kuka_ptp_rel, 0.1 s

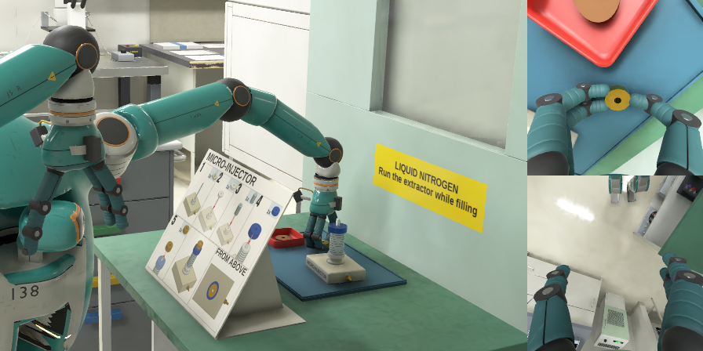R joints 107 56 -51 110 116 -111 -5, 354 -114 326, 0 0 -100, 0 100 0, 126, tips 0 -75 146, 12 74 147, -12 74 147. L joints 58 104 -116 51 -24 57 30, 171 800 10, 0 0 -100, -9 100 0, 23, tips 0 25 130, 12 -15 131, -12 -15 131. Torso joints 476. Base. Camera 1189 -831 696, -57 78 -26, 80 60 3

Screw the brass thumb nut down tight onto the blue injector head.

L: GRIP(8.2)
